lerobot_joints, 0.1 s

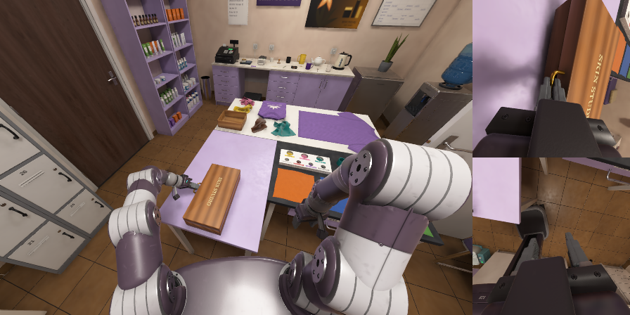R joints 26 -4 28 134 0 23 -27, 260 -286 1048, 0 0 -100, 3 -100 0, 56. L joints 17 66 27 50 55 51 -71, 582 200 875, 22 -60 -77, -28 -79 54, 8. Torso joints 794. Base. Camera 22 -6 1673, 70 -4 -71, -6 -100 0
{"right_j1.pos": 25.7, "right_j2.pos": -4.1, "right_j3.pos": 27.6, "right_j4.pos": 133.5, "right_j5.pos": -0.3, "right_j6.pos": 22.9, "right_j7.pos": -27.1, "right_grip.pos": 60, "left_j1.pos": 17.3, "left_j2.pos": 66.2, "left_j3.pos": 26.6, "left_j4.pos": 49.6, "left_j5.pos": 55.4, "left_j6.pos": 51.3, "left_j7.pos": -70.9, "left_grip.pos": 9, "t1.pos": 794.5, "forward.pos": 0.0, "left.pos": 0.0, "turn_left.pos": 0.0}

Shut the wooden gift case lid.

{"right_j1.pos": 25.6, "right_j2.pos": -4.0, "right_j3.pos": 27.5, "right_j4.pos": 133.5, "right_j5.pos": -0.3, "right_j6.pos": 23.0, "right_j7.pos": -27.0, "right_grip.pos": 60, "left_j1.pos": 17.2, "left_j2.pos": 65.9, "left_j3.pos": 26.7, "left_j4.pos": 49.9, "left_j5.pos": 55.4, "left_j6.pos": 51.2, "left_j7.pos": -70.8, "left_grip.pos": 7, "t1.pos": 794.1, "forward.pos": 0.0, "left.pos": 0.0, "turn_left.pos": 0.0}
